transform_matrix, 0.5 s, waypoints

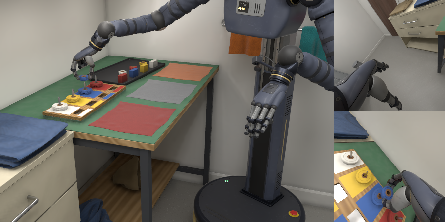R 522 -546 98, 0 0 -100, 72 -69 0, 32, tips 15 22 124, 23 69 125, 6 69 125, -10 43 56, -22 41 51. L 454 287 114, 0 0 -100, -100 0 0, 96, tips 15 12 123, 21 -106 124, 4 -106 125, -13 -107 122, -28 -104 102. Base. Camera 1400 845 596, -65 -66 -38, -71 70 0
right matrix: 0.691 0.723 0.002 0.522 0.723 -0.691 0.001 -0.546 0.002 0.001 -1.000 0.098; gripper: 0.032; thumb: 0.015 0.022 0.124; index: 0.023 0.069 0.125; middle: 0.006 0.069 0.125; ring: -0.010 0.043 0.056; little: -0.022 0.041 0.051
left matrix: 0.000 -1.000 0.000 0.454 -1.000 0.000 0.000 0.287 0.000 0.000 -1.000 0.114; gripper: 0.096; thumb: 0.015 0.012 0.123; index: 0.021 -0.106 0.124; middle: 0.004 -0.106 0.125; ring: -0.013 -0.107 0.122; little: -0.028 -0.104 0.102
base: 0.000 0.000 0.000

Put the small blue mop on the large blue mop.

right matrix: 0.691 0.723 0.004 0.522 0.723 -0.691 0.000 -0.545 0.003 0.003 -1.000 0.093; gripper: 0.018; thumb: 0.017 0.043 0.119; index: 0.022 0.057 0.122; middle: 0.006 0.060 0.122; little: -0.021 0.041 0.052
